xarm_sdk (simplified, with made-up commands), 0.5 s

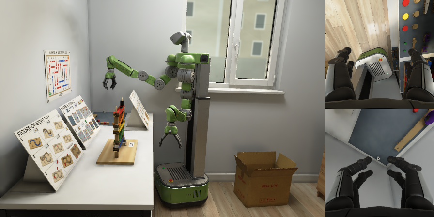R 654 -272 1035, 8 -14 -99, 90 44 1, 36, tips 18 -26 147, 18 26 147, -18 26 146, -18 -26 147. L 246 397 705, 0 0 -100, 91 -41 0, 126, tips 18 74 147, 18 -74 147, -18 -74 147, -18 74 147. Base. Camera 737 1977 1350, -25 -94 -22, -97 25 4
right.set_servo_cartesian([654.3, -271.7, 1034.8, 179.4, 9.2, 116.1])
right.set_gripper_position(240)
right.move_thumb(18.1, -25.9, 146.9)
right.move_index(18.4, 25.7, 146.7)
right.move_middle(-18.4, 26.2, 146.4)
right.move_ring(-18.4, -26.1, 146.9)
left.set_servo_cartesian([246.0, 397.2, 705.4, -179.9, 0.0, 66.1])
left.set_gripper_position(850)
left.move_thumb(18.4, 74.0, 146.6)
left.move_index(18.4, -74.1, 146.5)
left.move_middle(-18.4, -74.1, 146.5)
left.move_ring(-18.4, 74.1, 146.5)
base.move(0.0, 0.0, 0.0)

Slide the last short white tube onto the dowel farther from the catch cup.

right.set_servo_cartesian([590.9, -332.1, 1026.5, 179.8, 15.3, 119.1])
right.set_gripper_position(244)
right.move_thumb(18.1, -25.9, 147.3)
right.move_index(18.4, 26.4, 147.0)
right.move_middle(-18.4, 26.2, 146.3)
right.move_ring(-18.4, -26.2, 146.8)
left.set_servo_cartesian([245.4, 397.7, 705.4, -180.0, 0.0, 66.1])
